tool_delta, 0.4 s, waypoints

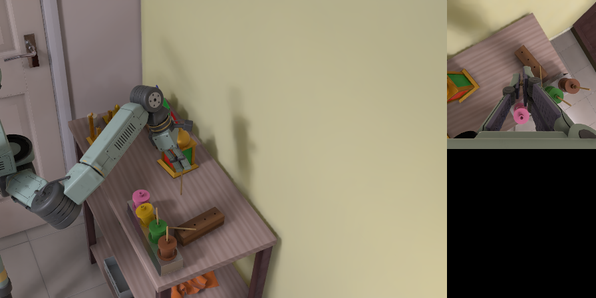R -37 1053 1172, 42 91 -3, -2 -3 -100, 4. Base. Camera 1288, 5 64 76, 100 -8 0

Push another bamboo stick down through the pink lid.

R397504440502499501496 B500500500
